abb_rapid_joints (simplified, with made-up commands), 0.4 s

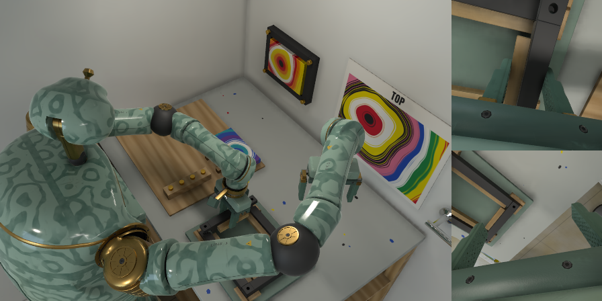R joints 124 42 -108 77 -110 115 -57, 557 -300 252, -1 0 -100, 78 -62 -1, 110. L joints 83 -8 -84 78 122 -118 -58, 393 -111 68, -16 0 -99, 4 100 0, 39. Torso joints 308. Base. Camera -23 -673 1118, 40 55 -74, 81 -59 0
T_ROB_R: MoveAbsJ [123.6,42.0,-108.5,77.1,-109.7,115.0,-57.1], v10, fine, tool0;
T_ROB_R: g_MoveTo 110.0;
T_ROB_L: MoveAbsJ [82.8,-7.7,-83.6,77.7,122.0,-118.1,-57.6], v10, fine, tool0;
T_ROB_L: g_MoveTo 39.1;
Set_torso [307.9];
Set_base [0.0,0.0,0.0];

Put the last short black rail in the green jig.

T_ROB_L: MoveAbsJ [81.0,-5.8,-84.2,79.5,119.6,-117.2,-58.3], v50, fine, tool0;
T_ROB_L: g_MoveTo 29.2;
